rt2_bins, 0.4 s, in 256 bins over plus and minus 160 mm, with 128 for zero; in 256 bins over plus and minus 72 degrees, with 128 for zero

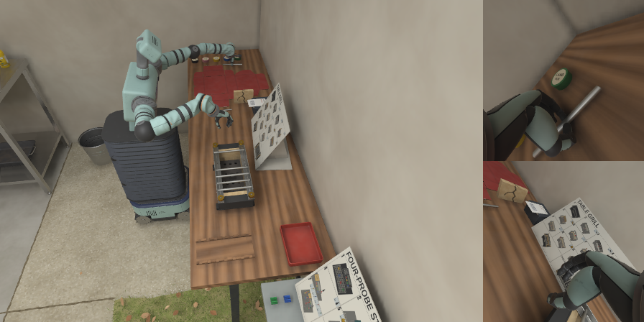R 488 -354 1050, 0 0 -100, 96 28 0, 33, tips 13 17 105, 20 62 105, 5 62 106. L 628 622 857, 0 0 -100, -11 -99 0, 1, tips 15 -27 90, 16 -44 91, 5 -37 57. Base. Camera 431 -1557 2026, 9 69 -72, 99 -12 0

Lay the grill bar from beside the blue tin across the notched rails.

0 128 128 128 128 128 128 153 128 128 128 128 128 128 128 128 128 127 108 138 127 128 123 255 128 128 128 128 128 128 128 128 126 128 128 128
